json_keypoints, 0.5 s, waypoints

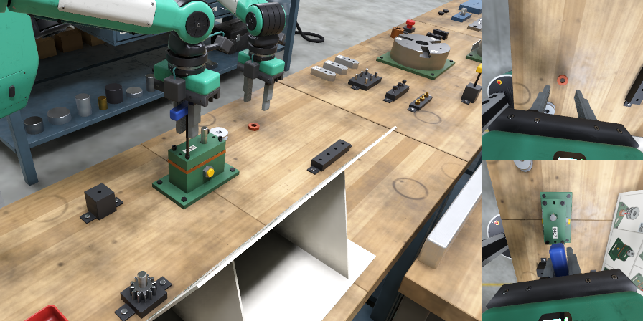R 608 96 164, 0 0 -100, 100 -5 0, 17. L 604 419 82, 0 0 -100, 97 -24 0, 50. Camera 985 -468 580, -34 74 -58, 88 46 7
{"right": {"points": [607.1, 95.6, 283.5, 588.9, 96.7, 163.5, 626.2, 94.8, 163.6]}, "left": {"points": [604.4, 419.1, 201.7, 638.2, 410.2, 81.7, 570.2, 426.8, 81.7]}}

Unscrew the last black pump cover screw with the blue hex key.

{"right": {"points": [607.1, 95.3, 282.3, 600.6, 88.0, 162.3, 613.6, 103.2, 162.4]}, "left": {"points": [604.2, 420.0, 200.8, 638.2, 411.2, 80.9, 570.2, 427.6, 80.8]}}
